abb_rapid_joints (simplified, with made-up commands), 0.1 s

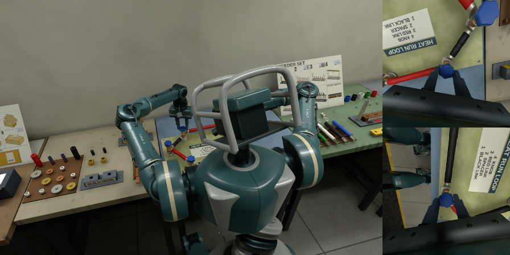R joints 108 36 -94 131 -75 85 -13, 298 -94 95, 0 0 -100, 96 30 0, 34. L joints 111 19 -111 77 112 -81 25, 528 87 97, 0 0 -100, 46 89 0, 34. Torso joints 268. Base. Camera -394 220 822, 77 -15 -62, -23 -97 -6
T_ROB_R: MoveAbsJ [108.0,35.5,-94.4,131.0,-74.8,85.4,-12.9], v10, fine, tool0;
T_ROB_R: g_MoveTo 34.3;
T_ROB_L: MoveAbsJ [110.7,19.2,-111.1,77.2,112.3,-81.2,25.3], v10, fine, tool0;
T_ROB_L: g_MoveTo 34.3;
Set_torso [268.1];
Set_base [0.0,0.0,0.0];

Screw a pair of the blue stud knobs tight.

T_ROB_R: MoveAbsJ [110.4,35.3,-97.1,131.2,-74.3,83.1,16.1], v150, fine, tool0;
T_ROB_R: g_MoveTo 22.3;
T_ROB_L: MoveAbsJ [108.9,20.0,-108.6,77.5,110.1,-83.1,-3.4], v100, fine, tool0;
T_ROB_L: g_MoveTo 21.9;
Set_torso [269.9];
Set_base [-0.1,0.1,0.0];
